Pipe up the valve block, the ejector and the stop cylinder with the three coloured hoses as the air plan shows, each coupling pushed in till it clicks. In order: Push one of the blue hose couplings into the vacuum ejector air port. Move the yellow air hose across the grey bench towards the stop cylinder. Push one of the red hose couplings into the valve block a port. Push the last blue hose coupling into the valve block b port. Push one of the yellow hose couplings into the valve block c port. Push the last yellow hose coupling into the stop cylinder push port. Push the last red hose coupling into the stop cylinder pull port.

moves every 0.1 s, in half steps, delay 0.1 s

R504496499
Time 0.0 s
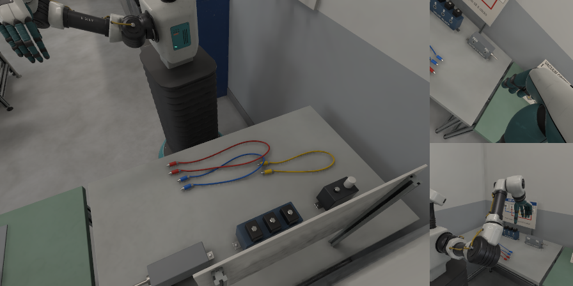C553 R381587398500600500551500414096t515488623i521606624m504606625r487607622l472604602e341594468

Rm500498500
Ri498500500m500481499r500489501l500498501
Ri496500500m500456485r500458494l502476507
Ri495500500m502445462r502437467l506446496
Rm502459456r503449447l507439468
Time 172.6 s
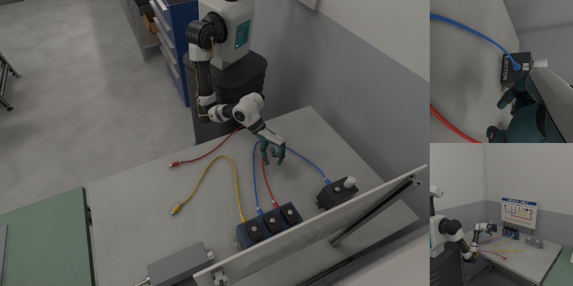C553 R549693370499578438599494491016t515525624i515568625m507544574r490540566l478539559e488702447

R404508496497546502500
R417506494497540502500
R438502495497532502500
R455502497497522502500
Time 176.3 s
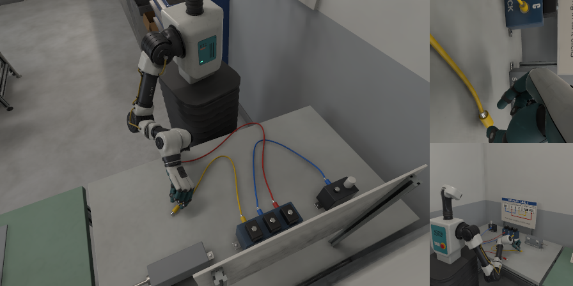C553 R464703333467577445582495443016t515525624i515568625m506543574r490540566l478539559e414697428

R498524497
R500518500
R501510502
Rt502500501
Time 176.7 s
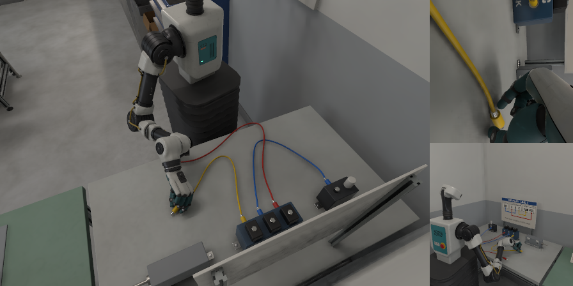C553 R463708332466576445582495443015t513526624i515568625m506543574r490540566l478539559e414697429

hold
Rt504503501i500495500
Rt503504500
Rt503505500i500494500
Rt504506500i501494500
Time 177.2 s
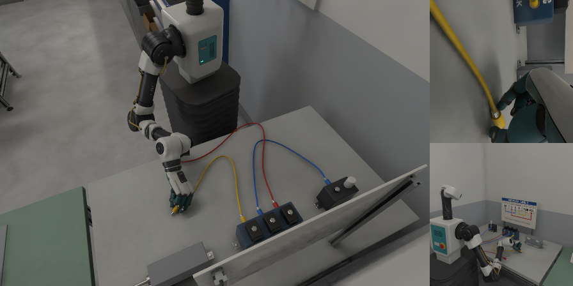C553 R463708332466576445582495443012t511527624i515565626m506543574r490540566l478539559e414697430

R500504500i501493500
R500498500t503505500i501492499
R500490500t503505500i501491499
R501478502t502503500
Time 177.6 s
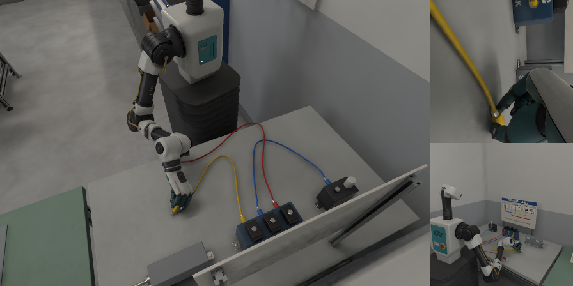C553 R463708332466576445582494443006t513531624i515561626m506543574r490540566l478539559e414697429

R503464500t502506498i501493498m500500499
R502458503t501511496i502490496m501500497r500500497l501500497
R502460503t501510497i502492497
R502472503m500500497r500500497
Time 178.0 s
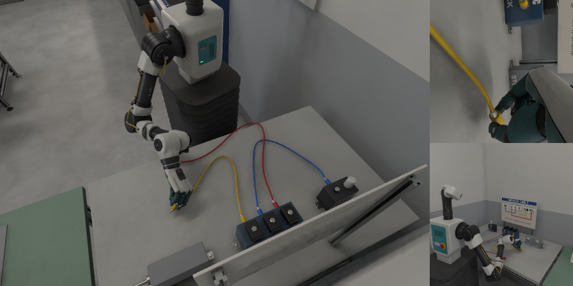C553 R463701332466577445582495443004t514532624i516558626m506543572r490540564l479539558e412695426

Rt501508498i501492497m500500497r500500497l501501497
Rm500500497
hold
Rm500500497r500500497l500500498
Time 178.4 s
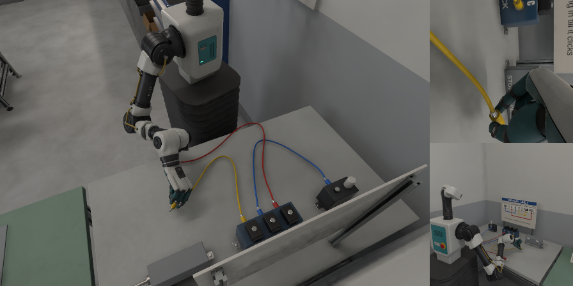C553 R463699332466577445582495443004t514532624i516558626m507543569r490540561l479540555e412694425

hold
hold
R491496482498494501500m500500497r500501499l500501499
R479496463498484504500
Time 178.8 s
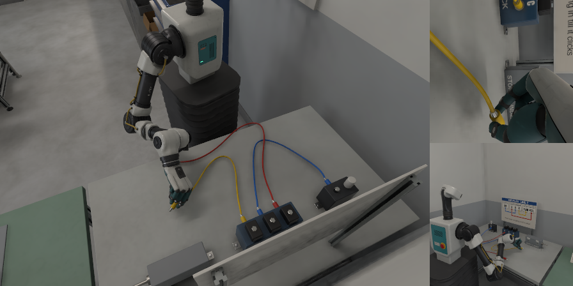C553 R463699331467577445582494443004t514532624i516558626m507544566r490540558l479540553e412694425

R470498442496472505500
R471498434496464505500t501510497i502490497m500501499r499501499l500501499
R482496438496460505500t501512496i502489496m500501499
R499494453495458504500t501513496i502487496
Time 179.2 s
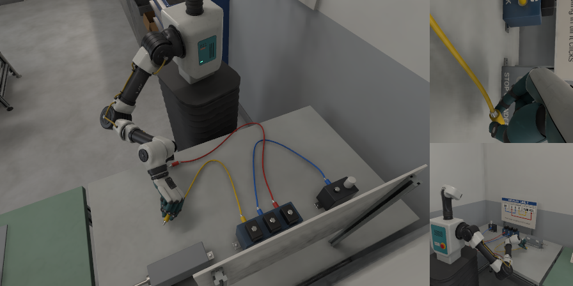C553 R458699319475574437592497460004t514532624i516558626m507544564r490541557l479541552e396679416

R515494463494456502500t501515496i502485495r500501499
R524494472494456502500t502516495i502483494
R528496478496456501500t502517495i502482493r500501499
R532496483497456502500r500501499
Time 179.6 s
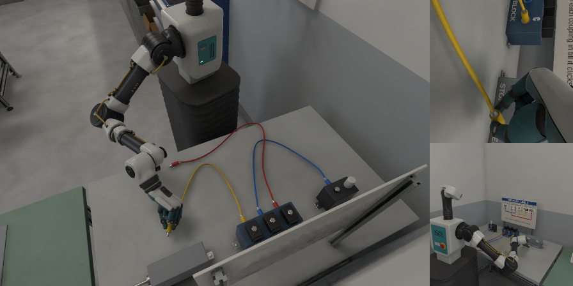C553 R462699311494571430599498490003t513533624i516558626m507545563r490542557l478541551e392670410

R536496485497456502500
R539496488496456501500
R537496489496458501500
R534496491497464500500
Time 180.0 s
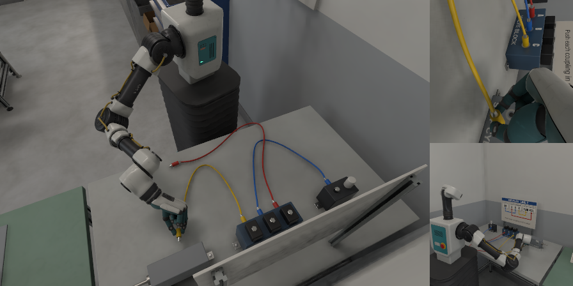C553 R469699308515570430598500520003t513533624i516558626m507545563r490543556l478541551e398671404

R526494495497472500500t503514495i503485494m500501499
R519494498497480500500t502509498i502490497l500501499
Rt501507498i501492497
R504496502500496500500m500500501
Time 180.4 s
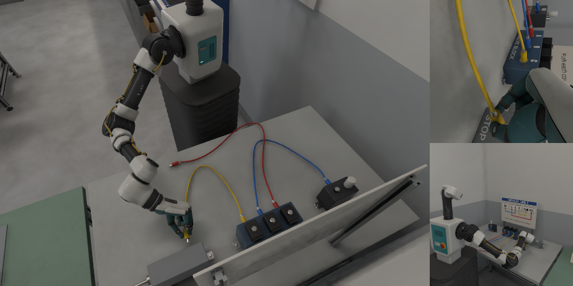C553 R475698306527568432593500537004t514533624i516558626m507546562r490543556l478542551e405673399

Rm500499501l500499501
Rr500500501
hold
R505496496
R511496481500498500500
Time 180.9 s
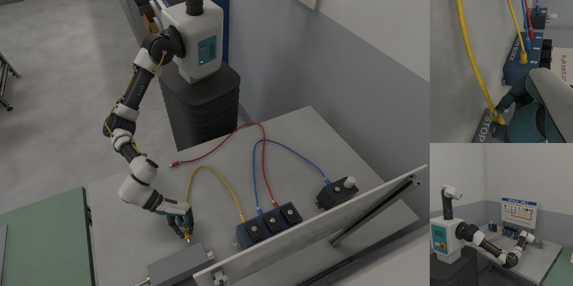C553 R475698306528568433592500538004t513532624i516558626m507545563r490543557l478541551e406673399

R514496476
R511496481
R505498491
R504496495
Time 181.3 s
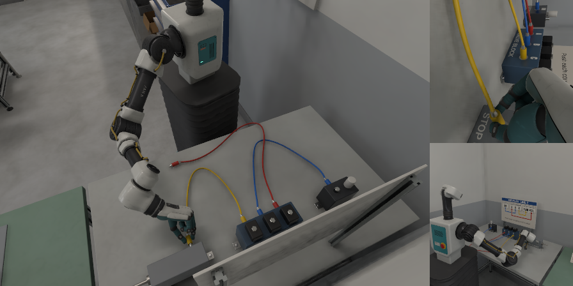C553 R477699303529569433592500539004t513532624i516558625m507545563r490543557l478541552e413675396

R504494495504500502500
R504490495509500505500
R504488495515500506500t501509497
R505488494519500508500t501511497i502490497r500500499
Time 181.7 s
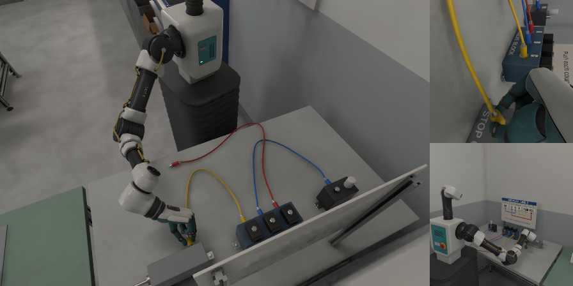C553 R477698301528571435592500539004t514532624i516558625m507545563r490543557l478541552e416675394

R504490492516500508500t501513496i502488496
Rt500514496i502486495m500500499
R502494499t500515495i502484494l501501499
Rt501517494i503483493
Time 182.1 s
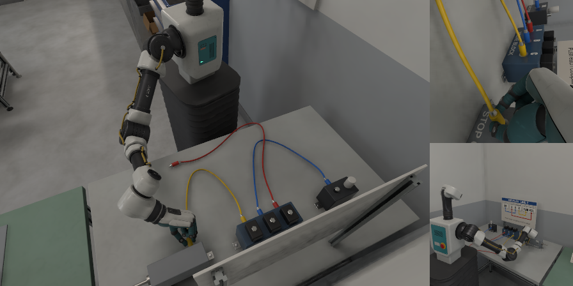C553 R478697300524578443592500539004t514533624i516558625m507545563r490543556l478541552e423673390

Ri503483494
hold
Rt502520493i504480492
R500494500t502525490i504474488
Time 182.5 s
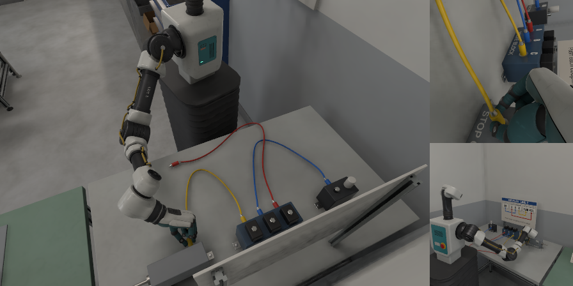C553 R478697300524578443592500539003t514533624i516558626m507545563r490543556l478542551e423673390

R499494496t502522492i502477490
R500494497t503524491i499476489
R502494493t504525490i501474487
R503494488t505525490i504474488
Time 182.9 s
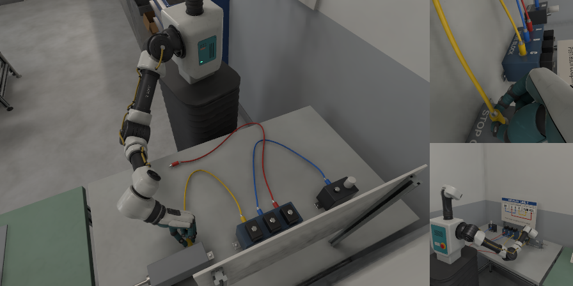C553 R477697300524579443592500539002t512534624i516558626m507545563r490543556l478542551e423673389

R503496485
R506496485
R507496482
R507496482
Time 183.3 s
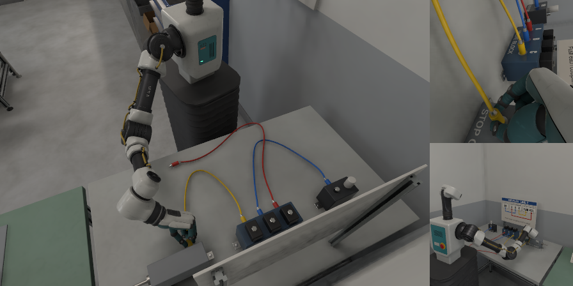C553 R478697299525579444592500540002t514534623i518558626m507545562r490543556l478542551e425672388

R507496482
R505496486
hold
R502498493i503473487
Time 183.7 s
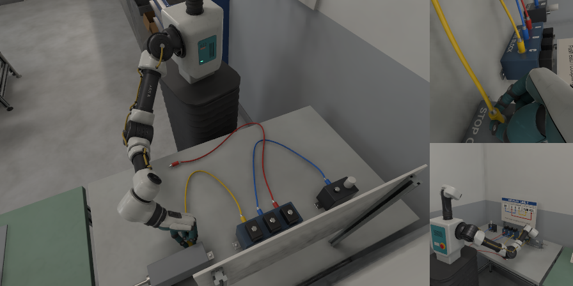C553 R478697298524579444592500540002t515535623i518558626m507545562r490543556l478542551e427672387

R500498497
R501496502
R500496503
R500496503
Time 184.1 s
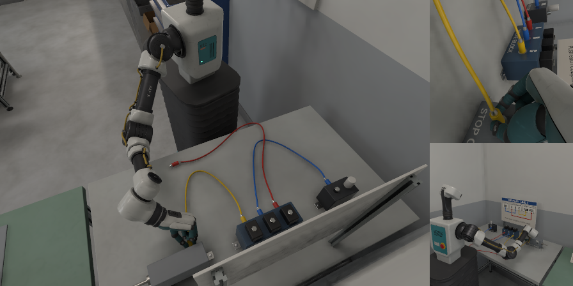C553 R478697298524579443592500540002t514535623i516558626m507545562r490543556l478542551e426672388

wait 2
R501496502500500500500t504519493i504479491
R501496504t501506498i501493498
Rt500499500i499501500
R499494506t499497500i498503500
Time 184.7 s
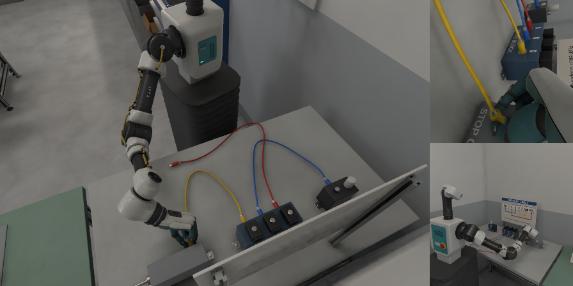C553 R478697298524579443592500540004t513533624i517559626m507545562r490543556l478542551e425673388

R494474515500498500500t500496500i499505500
R491452527t501491500i499510499m500499505r500500503l500498504
R487432543498510501500t502494500i500508499m500499504r500499504l500499503
R488428553500526503500t502497501i500504500m500499507r500498507l501498506
